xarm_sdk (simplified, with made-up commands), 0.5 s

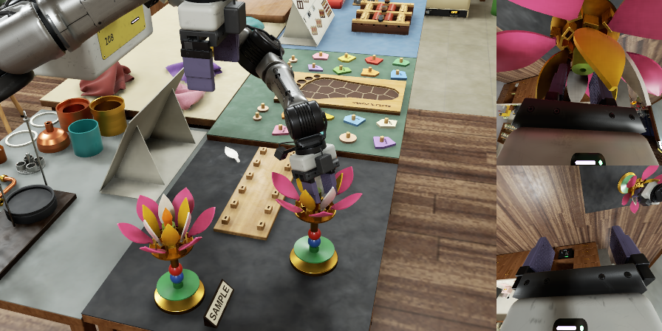R 469 -389 650, 0 0 -100, 0 100 0, 94. L 574 -80 220, 29 -22 -93, 62 79 1, 39. Base. Camera 761 -1086 975, -28 78 -55, 95 31 -5
right.set_servo_cartesian([469.1, -388.5, 649.8, -180.0, 0.0, 180.0])
right.set_gripper_position(850)
left.set_servo_cartesian([574.4, -79.8, 219.9, 179.5, 21.6, 141.8])
left.set_gripper_position(352)
base.move(0.0, 0.0, 0.0)

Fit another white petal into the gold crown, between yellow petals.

right.set_servo_cartesian([469.1, -388.5, 649.9, -180.0, 0.0, 180.0])
left.set_servo_cartesian([551.1, -59.1, 266.4, 179.6, 21.2, 141.6])
left.set_gripper_position(358)
